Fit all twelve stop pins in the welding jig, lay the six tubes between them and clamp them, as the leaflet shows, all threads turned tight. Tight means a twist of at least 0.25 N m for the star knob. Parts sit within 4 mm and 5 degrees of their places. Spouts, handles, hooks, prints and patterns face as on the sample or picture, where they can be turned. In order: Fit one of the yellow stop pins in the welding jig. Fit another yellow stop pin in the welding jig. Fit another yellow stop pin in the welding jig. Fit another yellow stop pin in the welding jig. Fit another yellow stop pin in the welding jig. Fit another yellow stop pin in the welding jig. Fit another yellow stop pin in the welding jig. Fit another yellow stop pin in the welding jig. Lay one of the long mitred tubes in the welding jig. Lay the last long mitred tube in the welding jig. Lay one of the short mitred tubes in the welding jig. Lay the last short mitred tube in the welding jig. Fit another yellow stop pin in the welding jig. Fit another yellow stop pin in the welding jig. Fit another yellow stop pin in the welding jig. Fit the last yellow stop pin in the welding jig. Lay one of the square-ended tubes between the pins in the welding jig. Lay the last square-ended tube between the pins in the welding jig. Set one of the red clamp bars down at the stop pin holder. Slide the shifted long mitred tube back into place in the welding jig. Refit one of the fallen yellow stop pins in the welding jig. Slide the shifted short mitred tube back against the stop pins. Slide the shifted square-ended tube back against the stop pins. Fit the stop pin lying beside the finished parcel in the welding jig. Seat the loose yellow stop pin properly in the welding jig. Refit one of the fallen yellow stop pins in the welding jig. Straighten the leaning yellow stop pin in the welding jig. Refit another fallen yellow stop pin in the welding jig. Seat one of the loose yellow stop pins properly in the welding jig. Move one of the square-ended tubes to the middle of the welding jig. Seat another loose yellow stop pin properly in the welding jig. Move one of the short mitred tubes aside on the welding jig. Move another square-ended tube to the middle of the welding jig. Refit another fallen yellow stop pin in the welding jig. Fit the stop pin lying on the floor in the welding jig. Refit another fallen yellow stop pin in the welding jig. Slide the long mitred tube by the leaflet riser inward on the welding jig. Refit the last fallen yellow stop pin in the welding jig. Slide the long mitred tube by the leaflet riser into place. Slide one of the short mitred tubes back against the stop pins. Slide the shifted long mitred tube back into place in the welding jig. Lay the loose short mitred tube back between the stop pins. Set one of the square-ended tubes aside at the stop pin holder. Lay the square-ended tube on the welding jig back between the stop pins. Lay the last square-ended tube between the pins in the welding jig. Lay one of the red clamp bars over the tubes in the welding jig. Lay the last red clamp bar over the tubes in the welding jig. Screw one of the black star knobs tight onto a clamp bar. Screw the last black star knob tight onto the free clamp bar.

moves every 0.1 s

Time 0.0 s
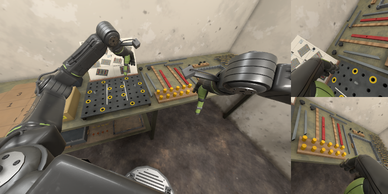C547 R553576316500600499529501596096t515488623i521606624m504606625r487607622l472604602e617540264 L478576376500600499471499404096t515512623i521394624m504394625r487393622l472396602e413564320 E517547

R500499499 L500499499
hold
Ri501500500r500489501l500498501
Ri502500500m501500500r500458494l502476507
Rm502500500r502436467l506446496
Rm502500500r503447447l507438468
Ri501500500r502475452l504461454
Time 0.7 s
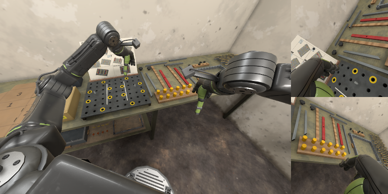C547 R553576316500600499529501596096t515488623i523606624m506606625r489544593l477552599e617539264 L478576376500600499471499404096t515512623i521394624m504394625r487393622l472396602e413564320 E517547

Rl501487464
Rl501500483
Rr500500498l501500495
Rl501500496 B501503503
B505512512
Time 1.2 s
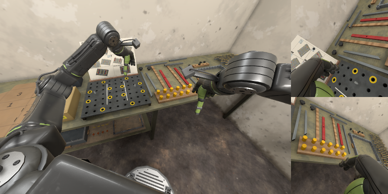C547 R553576316500600499529501596096t515488623i524605624m506606625r490540567l479539561e617540265 L478576377500600499471499404096t515512623i521394624m504394625r487393622l472396602e412564320 E517547

L499499499 B510524525
B515535537
B519545547
B522553554
B523557559
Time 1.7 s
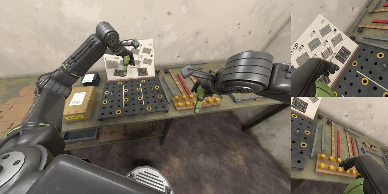C547 R552576316500600499529501596096t515488623i524605624m506606625r490540567l479539560e616539265 L477577377499600499471499404096t515512623i521394624m504394625r487393622l472396602e411564320 E517547

B523558561
B522557560
B521555557
B519549551
B516540542
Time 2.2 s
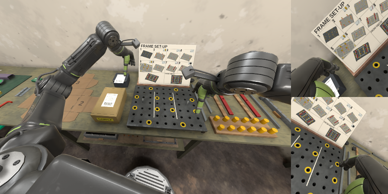C548 R553576315500600499529501596096t515488623i524605624m506606625r490540567l479539560e618539263 L478576376500600499471499404096t515512623i521394624m504394625r487393622l472396602e413564319 E517547

B513530532
B508518519
hold
hold
hold
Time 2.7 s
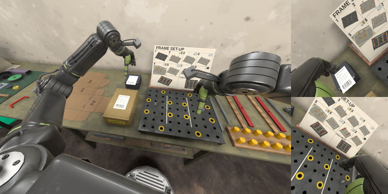C547 R554576315500600499529501596096t515488623i524605624m506606625r490540567l479539560e619540263 L479576376500600499471499404096t515512623i521394624m504394625r487393622l472396602e414564320 E517547

hold
hold
hold
hold
hold
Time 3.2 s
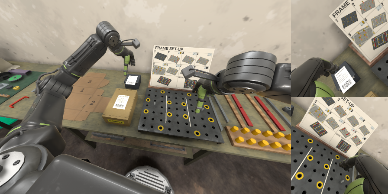C547 R553576316500600499529501596096t515488623i524605624m506606625r490540567l479539560e617539264 L478576376500600499471499404096t515512623i521394624m504394625r487393622l472396602e413564320 E517547

hold
hold
E497500
E479498
E449496
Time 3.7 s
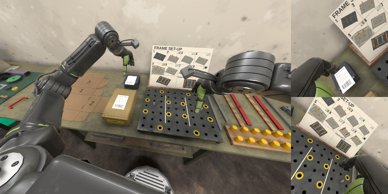C547 R553576316500600499528501596096t515488623i524605624m506606625r490540567l479539560e617539265 L477576376500600499471499404096t515512623i521394624m504394625r487393622l472396602e412564319 E516547

E420494
E407494
E417495
E444496
hold
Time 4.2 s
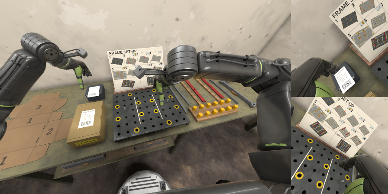C546 R513577330500600499487501599096t515488623i524605624m506606625r490540567l479539560e592540310 L419577354500600499513499401096t515512623i521394624m504394625r487393622l472396602e383564275 E492545

hold
hold
hold
hold
hold
R506503501t500505501i500493501m500494500 L497496491
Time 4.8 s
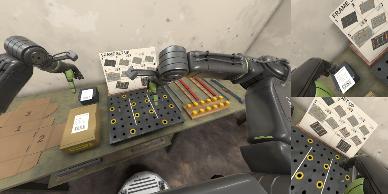C545 R509577330500600499483501598096t515488623i524605624m506606625r490540567l479539560e589540313 L414577350500600499517499401096t515512623i521394624m504394625r487393622l472396602e382565270 E490545

R514507505t500512501i500485501m500488500 L493493482
R525513509500499500500t500512501i500486501m500488500 L487489469
R534518513t500513500i500489500m500488500 L483485458
R540523515500499500500t500512500i500489500m500488500 L480483451
R542524516t500513500i500489500m500488500 L479483450
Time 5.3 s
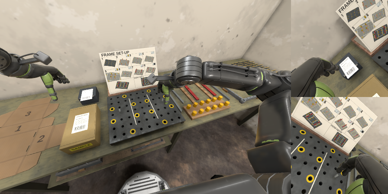C545 R525587337500600499481501598064t515507624i524585626m506587625r490540567l479539560e603548305 L405570331500600500517500401096t515512623i521394624m504394625r487393622l472396602e373563256 E490545

R543524517501499500500t500513500i500489500m500488500 L478483449
R543524517501499500500t500512500i500489500m500488500 L478482449
R542524517500499500500t500509500i500495500m500493500 L478482449
R541523516500499500500t500502500i500495500m500495500 L478482450
R541523516t500502500i500498500m500497500 L478483450
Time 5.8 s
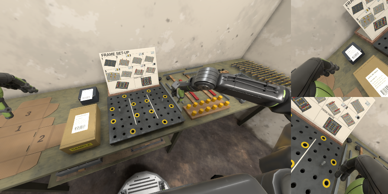C545 R547600346500600499479501598039t515520624i524573626m506574625r490540567l479539560e619555288 L393562305500600499517499401096t515512623i521394624m504394625r487393622l472396602e366555228 E490545

R540523516501499500500i500497500r500501499 L478483450
R538523515t501510499i500494499m500495499r500501498l500501498 L479483451e512475433
R537523514501499500500t500503500i500498500m500498500r500500499l501500500e510499481 L481484454e516482441
R535523514500499500500t499500500i500502500m501500500r500500501l500500501 L485487464500500500500
R533522514t499496500m500502500r500500501 L490492477
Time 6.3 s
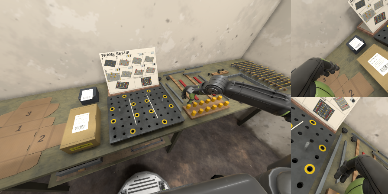C545 R566612355500600500477500597032t515523624i524570626m506571625r490540566l479539559e625556278 L383554283500600500517500401096t515512623i521394624m504394625r487393622l472396602e372544197 E490545

R530524513500499500500 L495496490
R527524512t500499500
R519521509
R510515505
R503508501
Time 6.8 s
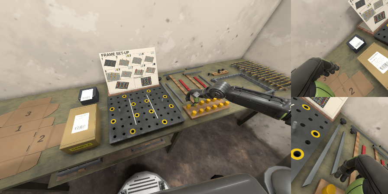C545 R577623359500600500476500597035t515522624i524572626m506572625r490540566l478539560e626558275 L383554281500600499517499401096t515512623i521394624m504394625r487393622l472396602e373544194 E490545

R501502500
hold
hold
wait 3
R499498499
hold
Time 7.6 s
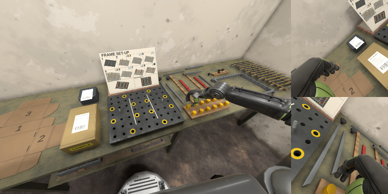C545 R577623359500600500477500597035t515522624i524572626m506572625r490540566l478539560e626558275 L383554281500600499517499401096t515512623i521394624m504394625r487393622l472396602e373544194 E490545

hold
hold
R501503500
R501508500500500501500
R501514500
R500516500
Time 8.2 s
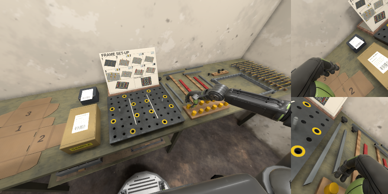C545 R577628359499600500477500597035t515522624i524572626m506572625r490540566l478539560e626559276 L383554281500600499517499401096t515512623i521394624m504394625r487393622l472396602e373544194 E490545

R500514500
R500510500
R500505500
hold
hold
hold
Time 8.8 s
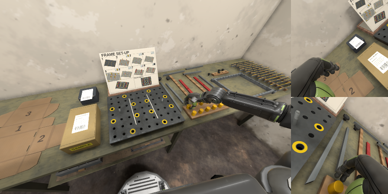C545 R577631359499600500477500597035t515522624i524572626m506572625r490540566l478539560e625560277 L383554281500600499517499401096t515512623i521394624m504394625r487393622l472396602e373544194 E490545

Rt500512500i500488500m500489500
hold
Rt500511500i500491500m500489500
Rt501501499i500501499m500502499l501500499
Rt501508497i499498498m500501498r500500497l501500497
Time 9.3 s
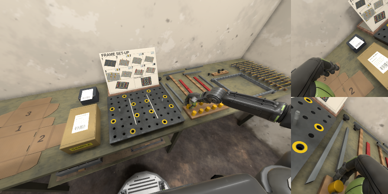C545 R577631359499600500477500597020t515529625i524564626m506563626r490540566l478539560e625560277 L383554281500600499517499401096t515512623i521394624m504394625r487393622l472396602e373544194 E490545

Rt502514494i499495497m500498497
R500495500t502514495i499494498m500496498r500500497
R500487500t502514496i499491498m500493498r500500497l501500497
R500476500
R500465500r500500497
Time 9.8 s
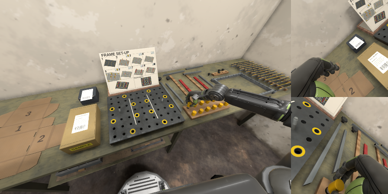C545 R577627359499600500477500597018t515531623i524564625m506564624r490540562l479539555e626559275 L383554281500600499517499401096t515512623i521394624m504394625r487393622l472396602e373544194 E490545

R497458500r500500497l500500498
R492457501t501514496l500500498
R482462503500499500500
R469469506500497500500r500501498l500501498
R458479509500497500500e485495531
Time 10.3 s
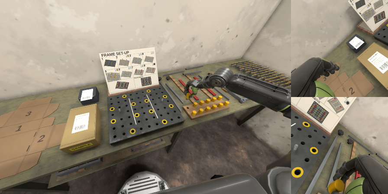C545 R569607361499600500475500597018t515531624i524564625m506563624r490540559l479540553e625556279 L383554281500600499517499401096t515512623i521394624m504394625r487393622l472396602e373544194 E490545

R450489511499497500500e479496537
R447495512500497500500t502514496r500501499l500501499
R446499511500497500500
R446499510500496500500
R446499511500496500500r499501499l500501500
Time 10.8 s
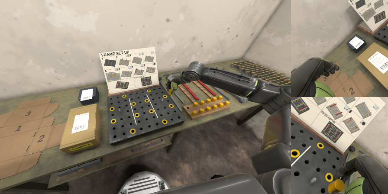C545 R539604367500600499468501595018t515531624i524564625m506563624r490541557l478541551e611556298 L383553281500600499517499401096t515512623i521394624m504394625r487393622l472396602e373544194 E490545

R446499511501497500500
R447498510501497500500
R447498510500496500500e459498528
R447498510500496501500e456497526
R447498510501497501500e455499522 Le501498498
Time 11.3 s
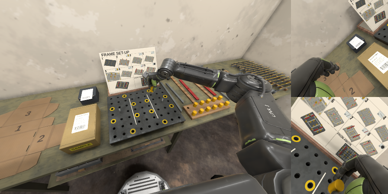C545 R510604374500600499462501593018t515531624i524564625m506563624r490542556l478542551e590556314 L383553281500600499517499401096t515512623i521394624m504394625r487393622l472396602e373544194 E490545

R448498510501497500500e454500519 L501499498
R447497511501496500500e451501516
R447499510500496500500e448502513
R447498510501497501500e447498510
R448499510501497501500
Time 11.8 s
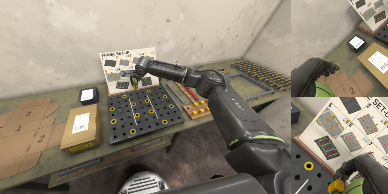C545 R481604380500600499456501590018t515531624i524564625m506563624r490542556l478542551e563556322 L383554281500600499517499401096t515512623i521394624m504394625r487393622l472396602e374543193 E490545

R450501510501497500500
R452506510501497500500
R463516508501497501500
R476527505
R490529502
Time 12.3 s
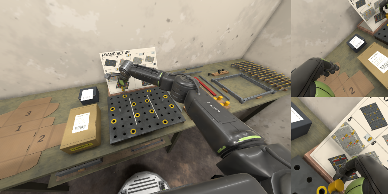C545 R461613384500600499452501588018t515531624i524564625m506563624r490542556l478542551e539560321 L383554281501600499517499401096t515512623i521394624m504394625r487393622l472396602e374544193 E490545

R498524501
R501515500
R502506499500500500500
hold
hold
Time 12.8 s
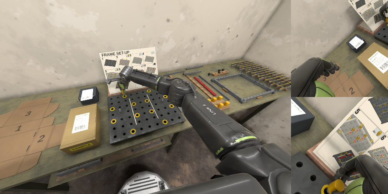C545 R460619384500600499452500588018t515531624i524564625m506563624r490542556l478542551e536565320 L383554280500600499517499401096t515512623i521394624m504394625r487393622l472396602e374544193 E490545

hold
hold
hold
R503498499
hold
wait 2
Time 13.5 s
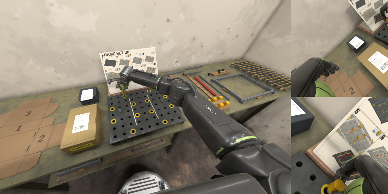C545 R461619384500600499452500588018t515531624i524564625m506563624r490542556l478542551e537565320 L383554281500600499517499401096t515512623i521394624m504394625r487393622l472396602e374544193 E490545

R502501498502500501500
R502504497504500502500
R503506497504500503500e509502502
R502506498
R502507499501500501500
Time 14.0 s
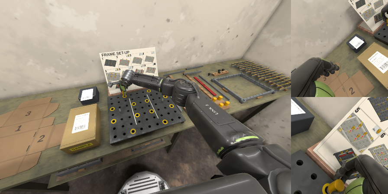C545 R461622384497600504452495588018t515531624i524564625m506563624r490542556l478542551e540566321 L383554281500600499517499401096t515512623i521394624m504394625r487393622l472396602e374544193 E490545

R500509498m500493497r500501499
R500510499
R501510499
R502505499
hold
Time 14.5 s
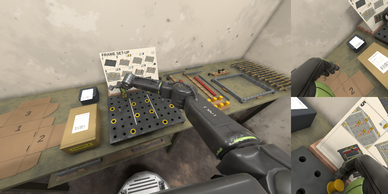C545 R461627384496600504452494588017t515531624i524564625m506563624r490543556l478542551e540569320 L383554281500600499517499401096t515512623i521394624m504394625r487393622l472396602e374544193 E490545

hold
hold
R501499499t501507499i499496499m500496499
Rt499500500i500499500m500499500
Rt500498500i500502500m500502500
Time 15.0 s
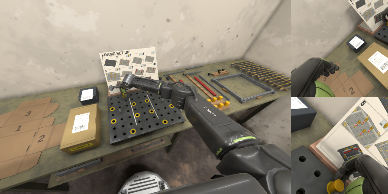C545 R461627384497600504452494588018t515530624i524564625m506563624r490543556l478542551e540569320 L383554280500600499517499401096t515512623i521394624m504394625r487393622l472396602e374544193 E490545

Rt500496500i500504500m500504500
Rt500493500i500508500m500508500r500499502l500499501
Rm500509501r501497503l501498505
Rm500505501r500498506l500499503
Ri499501500m500501501r500499504l501499506
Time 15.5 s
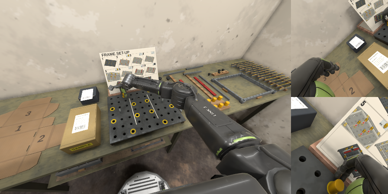C545 R461627384497600504452495588035t514523624i524572626m506573625r490540559l478540555e540569320 L383554281500600499517499401096t515512623i521394624m504394625r487393622l472396602e374544193 E490545

R502494499l501499504
R502487499r500501504
R503475499l500500502
R506464497500501500500r500500502l500500501
R518465493500503500500r500500502l500500501
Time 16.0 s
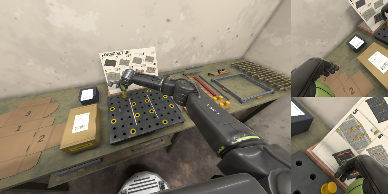C545 R462618383497600505453494588035t514522624i523572626m506572625r490541564l478539559e542564321 L383554281500600499517499401096t515512623i521394624m504394625r487393622l472396602e374544193 E490545

R535478488500506500500e539485505
R548489485499508500500r500499501
R553496484499509500500
R553499483499510500500
R553500482499510499500
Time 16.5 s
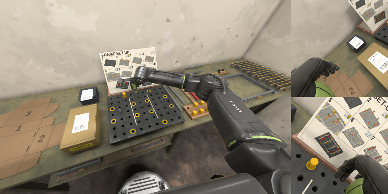C545 R482611377497600505464494593035t514522624i523572626m506572625r490540566l478539560e567560322 L383554281500600499517499401096t515512623i521394624m504394625r487393622l472396602e374544193 E490545

R553500482498510499500e544498490
R553500483498509500500e544496487
R553500483499509500500e544496484
R554500483499510499500
R553500483498510499500
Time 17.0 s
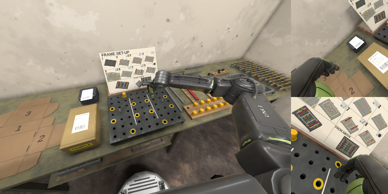C545 R510611368498600504481496598035t514522624i523572626m506572625r490540566l478539560e590559314 L383554281500600499517499401096t515512623i521394624m504394625r487393622l472396602e374544193 E490545

R553500483498509500500
R554500482499509500500
R554499482499509500500
R553499483499510500500e534494469
R553500483499510499500
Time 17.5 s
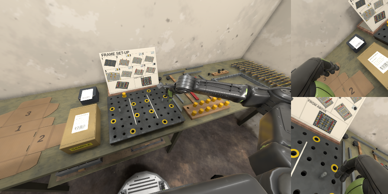C545 R540611358499600502501498600035t514522624i523572626m506572625r490540566l478539560e611558299 L382554281501600499517499401096t515512623i521394624m504394625r487393622l472396602e373544194 E490545

R552499483499509499500
R552500483498509500500
R553500483498509500500
R551500484499509500500
R547505485499509500500
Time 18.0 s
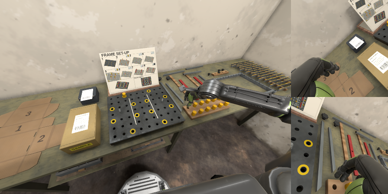C545 R565612350500600500516500599035t514522624i523572626m506572625r490540566l478539560e625556278 L382554281500600499517499401096t515512623i521394624m504394625r487393622l472396602e373544194 E490545

R540513487499507500500
R529521491499505500500
R517525495500503500500
R508526498
R504525499
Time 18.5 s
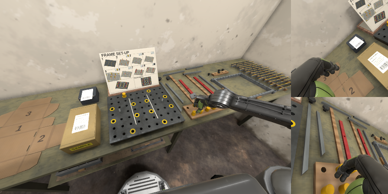C545 R582623345499600500526501597035t514522624i523572626m506572625r490540566l478539560e629556268 L382554281500600499517499401096t515512623i521394624m504394625r487393622l472396602e373544194 E490545

R501523500
R500519500
R500513500
R500506500
R499501500500501500500
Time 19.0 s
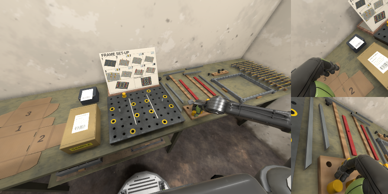C545 R582631344499600499526501597035t514522624i523572626m506572625r490540566l478539560e628558270 L382554281500600499517499401096t515512623i521394624m504394625r487393622l472396602e373544194 E490545

hold
R500499500
hold
hold
R500499501
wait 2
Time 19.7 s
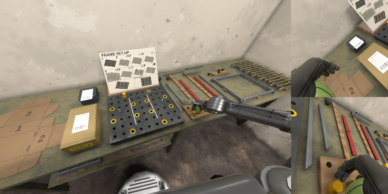C545 R582631345499600500527501596035t514522624i523572626m506572625r490540566l478539560e628558270 L382554281500600499517499401096t515512623i521394624m504394625r487393622l472396602e373544194 E490545

R500500500
hold
Rt501505500i500493500m500494500
Rt501511500i500487500m500488500
Rt500511500m500488500
Rt500503499i500498499m500498499
Rt501506498i499499498m500500498r500501498l500500498
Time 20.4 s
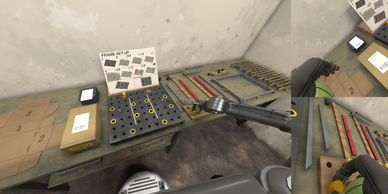C545 R582631345499600500527501596019t515528625i524563626m507562626r490540566l478539560e628558270 L382554281500600499517499401096t515512623i521394624m504394625r487393622l472396602e373544194 E490545

Rt502513495i499496497m499498497r500500497l501500497
R500498500t502514496i499493498m499495498
R500491500t502514496i499491498m500493498r500500497l501501497
R500482500r500500497
R500471500t501508498i499492498m500497499l500500498
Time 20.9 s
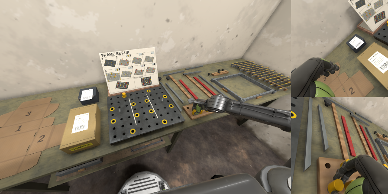C545 R582628345499600499527501596017t515531623i524564625m506562624r490540561l479540555e628558269 L382554281500600499517499401096t515512623i521394624m504394625r487393622l472396602e373544194 E490545

R499463501t501509498m500497499r500500497l500500498
R495459503500499500500t501511497m500496498l500500498
R491460506500497500500t501513496i498491497m500495498r500501497l500501498
R481465514500495500500t502514496l500501498
R472472521500493500500t502515496i498490497m500494498e489497530
